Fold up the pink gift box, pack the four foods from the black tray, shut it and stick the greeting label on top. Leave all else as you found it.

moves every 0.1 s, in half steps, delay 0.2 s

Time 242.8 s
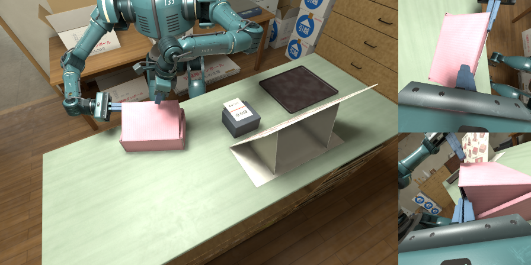C553 R423646392598517507502532405002e343634459 L451633383462593499496499600000e536595419

R500516503 L477518500
R499514506496500498500 L494504499
R501508504
hold
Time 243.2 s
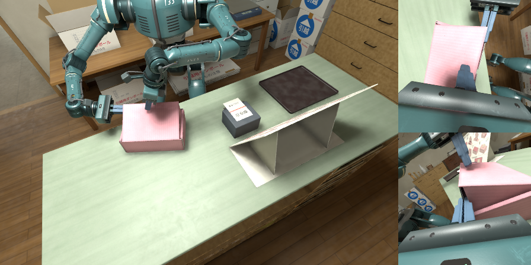C553 R423650393598517506502524403002e344636460 L443639383463593500498499600000e531597418

hold
R500498503504500499500 L501506502
R501498504509500498500 L501514504
L500514507e503500500
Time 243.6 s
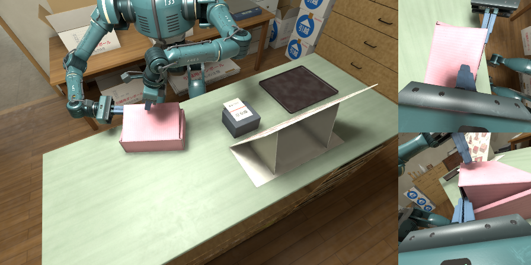C553 R423651393598517506502524403002e344636460 L443639383463593499498500600000e531598418

R501500502502500499514 L499510506
R500500500499500498508 L501508504
hold
hold
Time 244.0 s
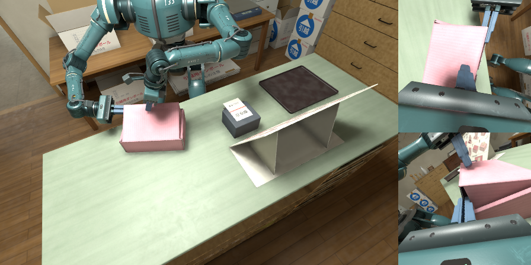C553 R423651394598517507502528404010e344636461 L443641384462593499497500600000e532598418

R494498499
R463492498
R435488496
R450492497 L499514506
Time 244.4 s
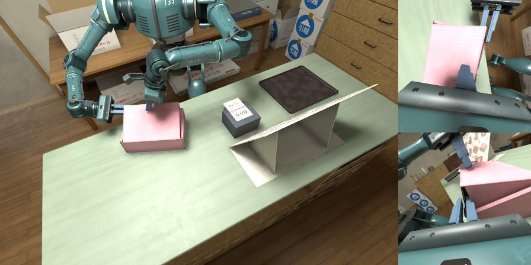C553 R420650394598516507502527404009e343635461 L443641384462593499497500600000e532598418

L500526510
L501534512
L500538510
L500538507
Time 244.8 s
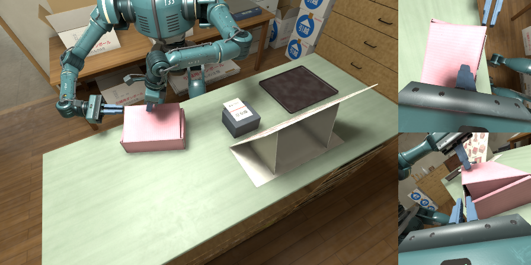C553 R414649393598516507502527404009e341634462 L443645386462593499498500600000e532600418

L499534506
L501530504
L501526502
L501520502
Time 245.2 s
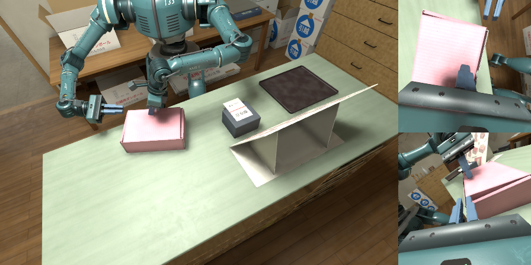C553 R414649393598516507502527404009e341634462 L443651387462593499498500600000e533604419

L500512500
L500506500
hold
hold
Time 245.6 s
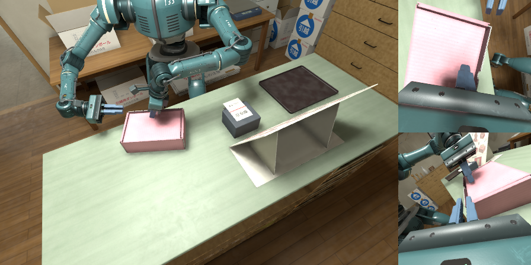C553 R414649393598516507502527404009e341634462 L443655387462593499498500600000e533605419

R499496498 L500498500
R500484500e497482500 L500488500e500480500
R500468500e497464500 L500470500e500462500
R500456500e499456498 L500452500e500454500
R500448500e497456500 L500446500e500454500
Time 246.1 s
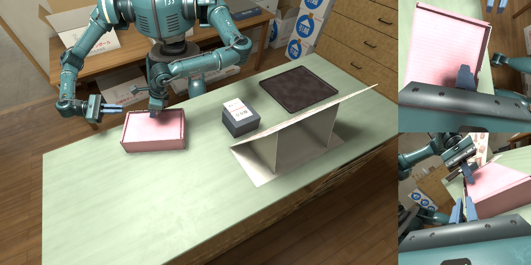C553 R414646393598516507502527404009e340630462 L443653387463593500498500600000e533601419

R500454500e498458501 L500452500e500456500
R500460500e500460500 L500460500e500458500
R501462502e500460500 L500462500e500460500
R500462500e500460500 L500462500e500462500
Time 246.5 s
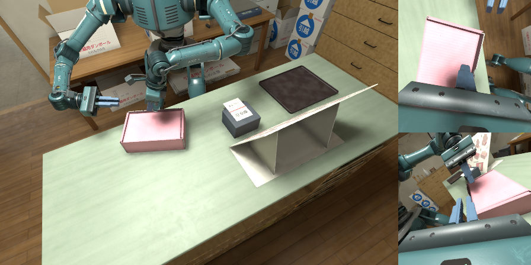C553 R414636393598516507502527404009e340621462 L443642387462593499498500600000e533591419

R500462500e500462500 L500462500e500462500
R500470500e503466500 L500470500e500466500
R500486500e503478500 Le500478500
Re503492500 L500498500
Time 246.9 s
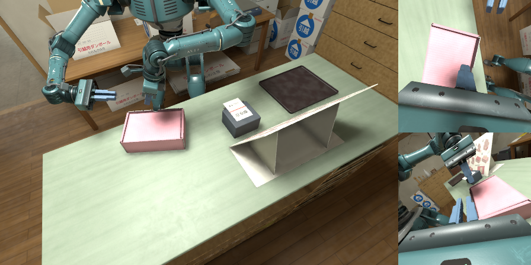C553 R414627393598516507502527404009e340612462 L443633387462593499498500600000e533583419

hold
hold
hold
R509506486495498516500 L542514503478496497514
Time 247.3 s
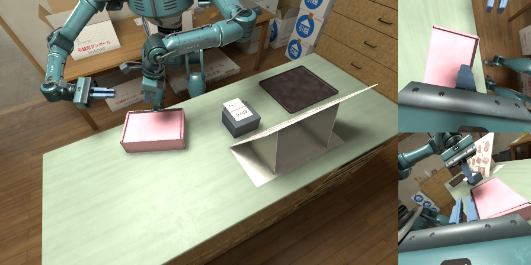C553 R414627393598516507502527404009e341611462 L443633387462593500498500600000e533582419

R520516470491494532503 L585528507458494494510
R525518464490494537503 L603530511452492496500
R522518463489494538496 L602526513452492496508
R518518464489494538500 L598520517454492495500
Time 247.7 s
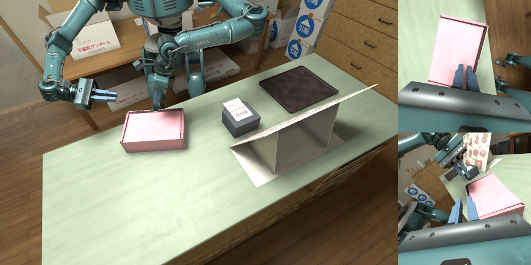C553 R417629388593535509501523403012e343608455 L458637388465590475494525597010e549582426

R521518464489494538500 L599516519452492493508
R521518464489496538500 L601512522451492494500
R520518463489496538500 L601510525452492496504
R518518461488494537500 L599506529454492495500
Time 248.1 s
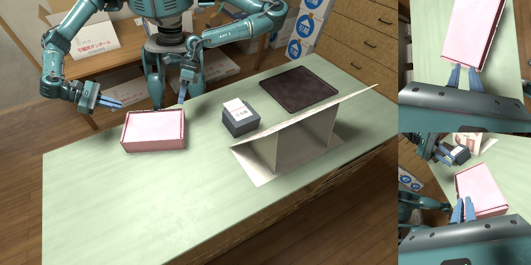C553 R421634380579561509499515401006e349601445 L480641393470576442490558581020e568586443

R517518462488494537494 L597504533455492494504
R517516462490494537500 L591500535455494494500
R517516462490494537500 L585498537458494494504
R517516462489494538500 L579498539462494496500
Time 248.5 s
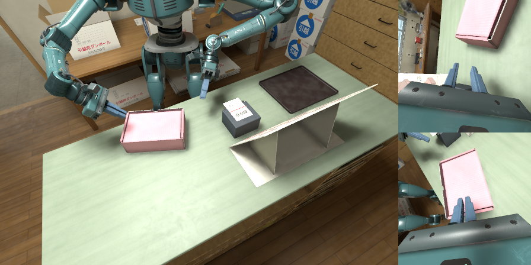C553 R426638370555583506502506400000e359595435 L503642401477550416488584553032e582587466

R516514465489496536500 L574498539464494495504
R509506478493498520500 L574496542465496494500
R502502493 L566494541468496497500
R499500498498500501500 L536496525479498498500
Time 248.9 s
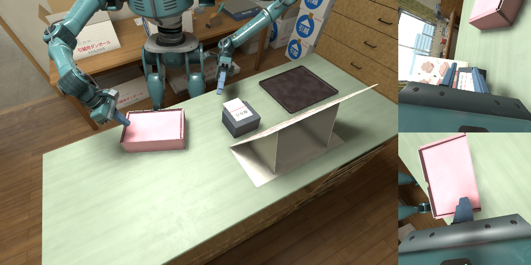C553 R428640364537593502504500400000e369589428 L520642410482527405489595529036e586581481

R500500500 L510498507
hold
hold
hold
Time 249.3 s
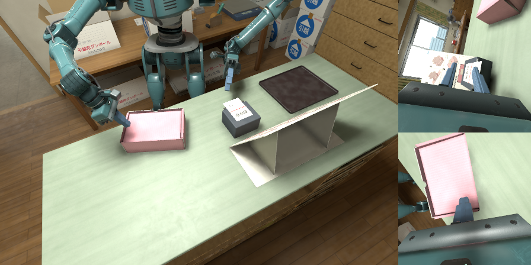C553 R428640364537593501504500400000e369589428 L523641412482521404489597523036e587580483

L500500500
L501520502
L504558505500502500500
L507570500500504500503
L514554485500504500500
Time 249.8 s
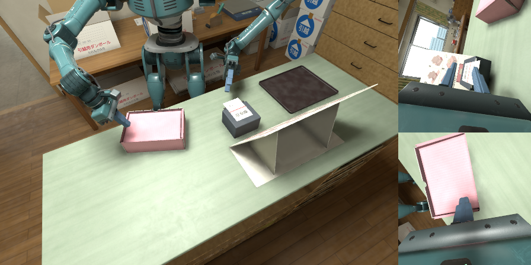C553 R428640364537593501504500400000e369589428 L523647413482521404489597523036e586583481

L517530472500502500494e495510484
L518512464e498500487
L514502469500500500481e500496493
L508496484
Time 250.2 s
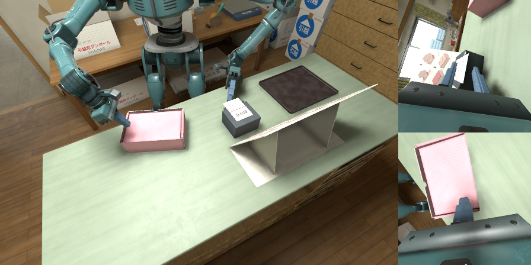C553 R428640364537593501504500400000e369589428 L527655406480520404489597523029e585587477

hold
hold
hold
L500498500500500500482
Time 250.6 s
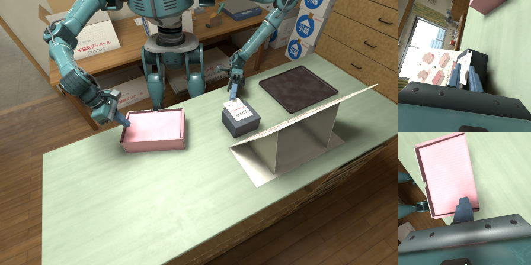C553 R428640364537593501504500400000e369589428 L527654405480520404489597523018e585586477

hold
L500500500
hold
hold
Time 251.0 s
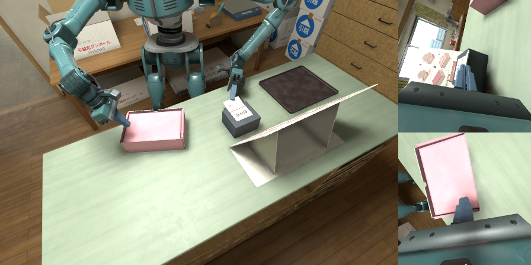C553 R428640364537593501504500400000e369589428 L527654405480520404489597523000e585586477

hold
L500480497
L502456493
L504440489
L500438490
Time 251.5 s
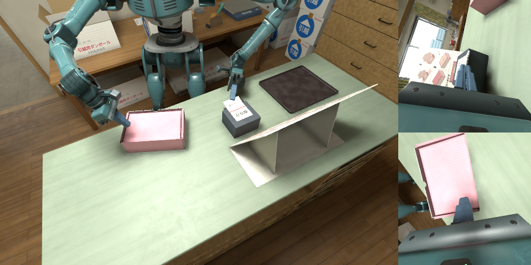C553 R428640364537593501504500400000e369589428 L528650404480520404489597523000e586583479

L478436487501504502500
L451442481503508500500
L424464475503512500500
L404488472503514500500
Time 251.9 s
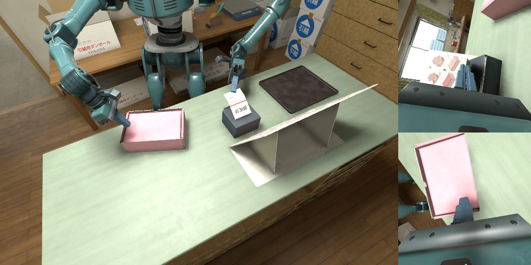C553 R428640364537593501504500400000e369589428 L523636402477522405490596524000e587577483

L397500469503516500500
L396500471504516502500e471546424
L396500471504514502500
L396500471503516500500
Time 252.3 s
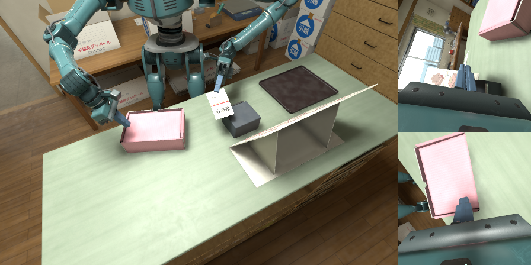C553 R428640364537593501504500400000e369589428 L504635396468523408492596527000e582587469

L398500471503516500500
L398500471503516500500
L397500472504516502500e442524426
R500500500 L398500471506514501500
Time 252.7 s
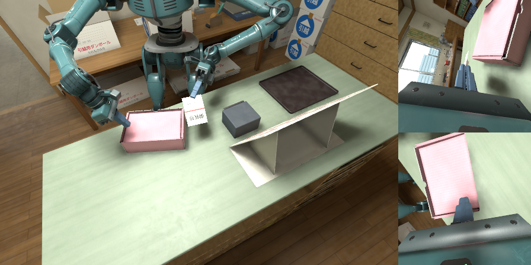C553 R428640364537593501504500400000e369589428 L478635389456525414495595530000e572596453

L401502474504514499500
L404504479503514500500
L419506485e438516454
L431508491e441516461
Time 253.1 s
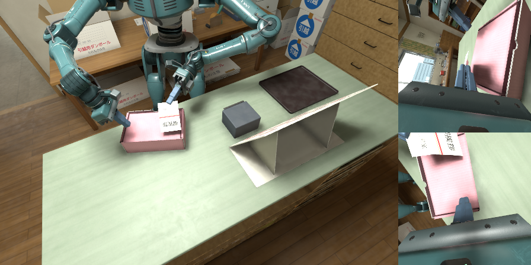C553 R428640364537593501504500400000e369589428 L456635384447528420498594534000e557601439

L436512495e443518470
L443512497
L466506498
L490502500
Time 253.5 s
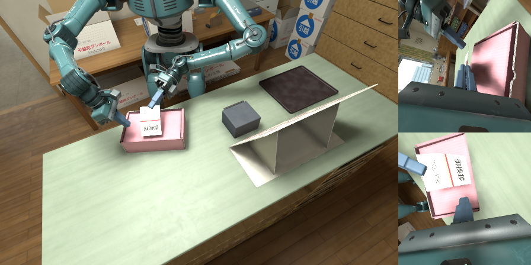C553 R428640364537593501504500400000e369589428 L443637382446528420499594534000e544605432

hold
hold
L500516503
R503502500 L499530506
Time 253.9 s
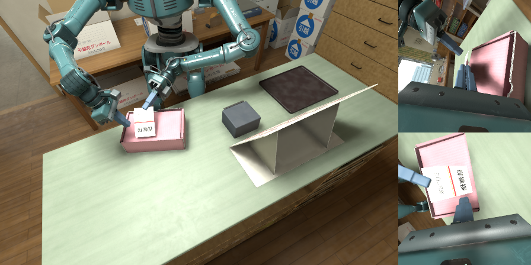C553 R428640364537593501504500400000e369589428 L440638382446528420498594534000e543605431

R525508504 L500534507
R548516507 L500532507
R558520507 L502530509
R555522507 L500528507
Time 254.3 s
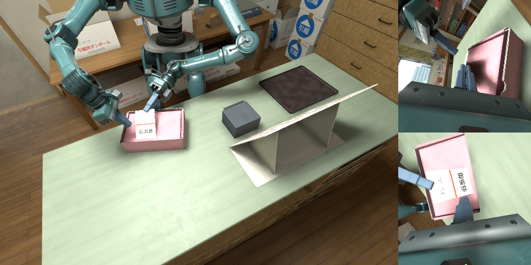C553 R433642365537593501504500400000e372590427 L440644384446528420498594534000e542610433

R542524506500498500500 L499528508
R525528504 L499526508
R513528500 L499518506
R506528501 Le499496496
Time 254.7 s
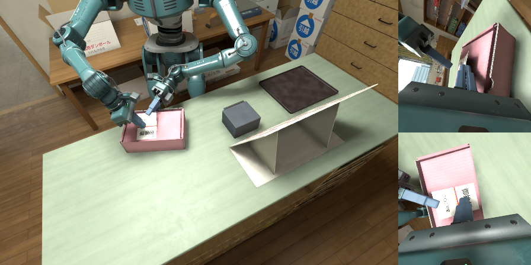C553 R442646366537593502505500400000e379593426 L440650385446528420498594534000e542613435

R501528502
R498526501
R500516500
hold
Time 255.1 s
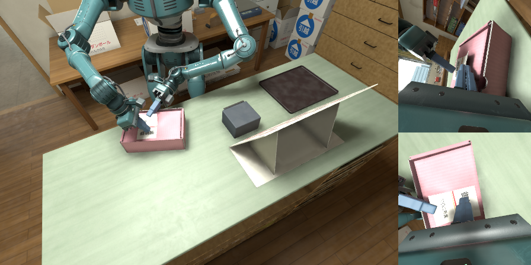C553 R443653366537593502505500400000e380595427 L440651386446527420498594534000e541613435

R500502500
hold
hold
R500504500 L500496500
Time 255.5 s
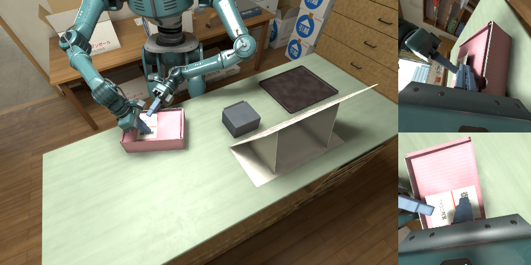C553 R443654366537593502505500400000e380595427 L440651386446527420498594534000e541613435

R500506500 L500492500500500500514
L500492500500500500512
hold
L502500499
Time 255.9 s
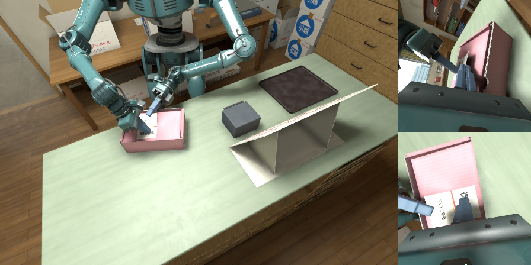C553 R443654366537593502505500400000e380596427 L440650386446527420498594534008e541612435

L504498502
L517478522
R500504500 L534454539500500500511
R500492507 L557442533
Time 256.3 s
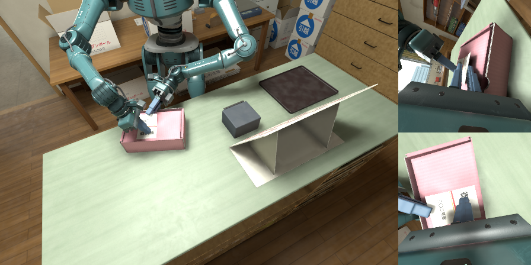C553 R443654366537593502505500400000e380596427 L441648388446527420498594534012e544612435

R499480518 L576440515500500500523
R499480538 L589440506e586436535
R497496552 L594442502500500500518e588430547
R496516538 L593446501e584432559
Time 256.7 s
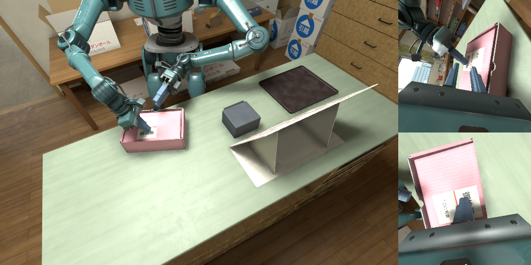C553 R443651371537593501505500400000e375595428 L457635392446528420499594534036e560601441

R500526513 L586450498
R500518500 L554470499
R500504500 L517490500
R500492507
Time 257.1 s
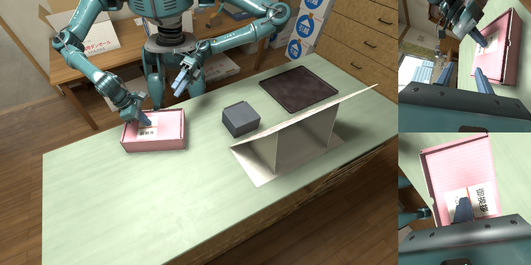C553 R443654375537593501504500400000e372597430 L474625392447528420499594534050e575589453

R499480518
R497480540
R498494554
R497516540 L500500500
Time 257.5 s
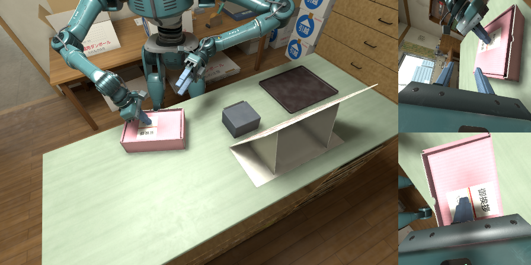C553 R443651378537593501504500400000e368597431 L475625392446528420499594534050e575589453

R500528513
R500520500
hold
hold
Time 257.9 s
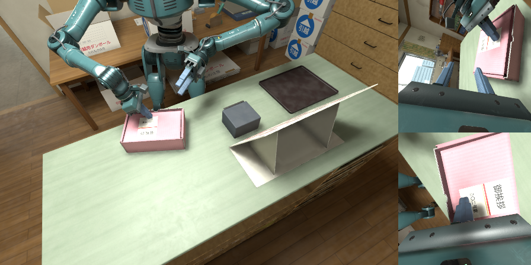C553 R442654385537593501505500400000e365598433 L475625392446528420499594534050e575589453

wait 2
R488468501500500500514
R470432503500500500515
R442430506
R417454509503500500519
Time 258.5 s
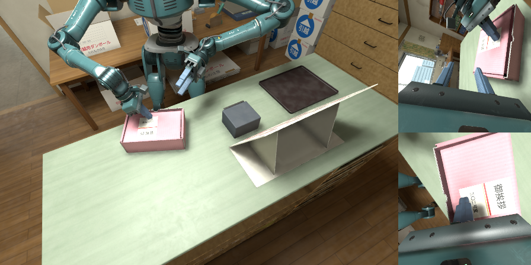C553 R441650385537593501504500400004e362595433 L475625392446528420499594534050e575589453

R406464511
R406466511500500500515
R406466511
R406466511500500500514
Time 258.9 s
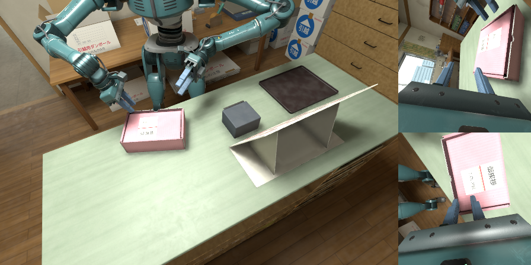C553 R422639387537593502504500400032e347590441 L475625392446528420499594534050e575589453

R404466509
R412468509
R448482507
R484494502
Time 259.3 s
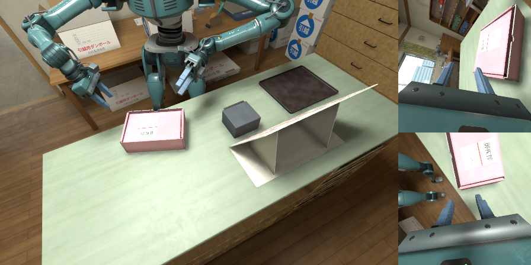C553 R402631390537593501504500400050e336586451 L475625392446528420499594534050e575589453

hold
hold
R500502500
hold
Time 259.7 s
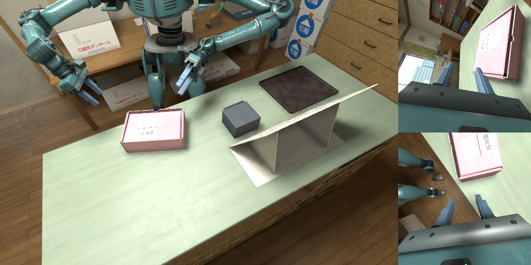C553 R397630390537593501504500400050e336586452 L475625392446528420499594534050e575589453

hold
hold
hold
hold
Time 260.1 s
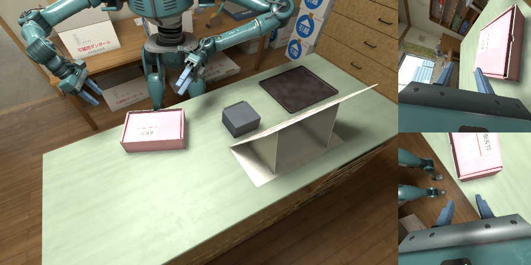C553 R397630390537593501504500400050e336586452 L475625392446528420499594534050e575589453

hold
hold
hold
hold
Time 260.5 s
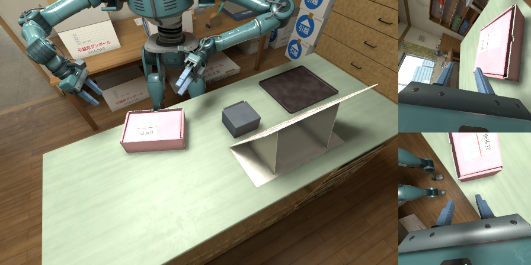C553 R397630390537593502504500400050e336586452 L475625392446528420499594534050e575589453

done
